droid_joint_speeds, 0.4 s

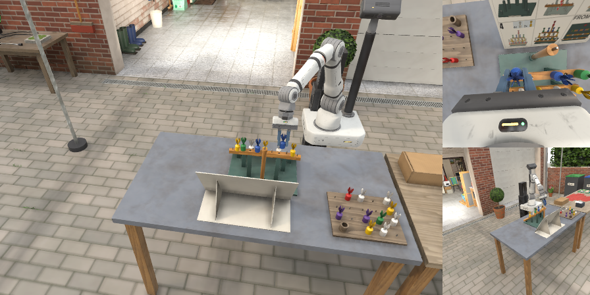R joints 37 20 92 15 51 -42, 564 -317 263, 36 -1 -93, -4 -100 0, 25. Torso joints 422. Base. Camera 1704 -461 1126, -78 -10 -62, -12 99 -1

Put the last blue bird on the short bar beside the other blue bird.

[0.17, 0.07, 0.02, 0.08, -0.05, -0.23, 0.84, 0.000, 0.000, 0.000, 0.000]
